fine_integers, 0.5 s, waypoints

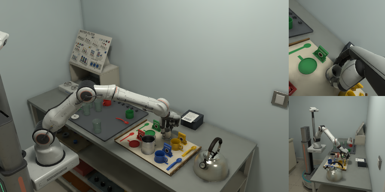R 662 -402 62, 0 1 -100, 98 18 0, 46, tips 22 33 176, 34 100 178, 9 100 177, -15 60 80, -31 59 72. Base. Camera -514 -1250 1113, 66 58 -48, 66 -75 -1
66193,-40221,6178,-20080,-24094,-75,4556,2167,3297,17633,3364,10008,17772,894,9959,17739,-1451,6037,7969,-3136,5944,7207,0,0,0

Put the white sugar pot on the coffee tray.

66114,-40235,5551,-20093,-24095,-89,3063,2250,4989,17280,3241,9043,17582,880,9096,17476,-1482,6070,7950,-3076,5940,7188,-1,-15,-3
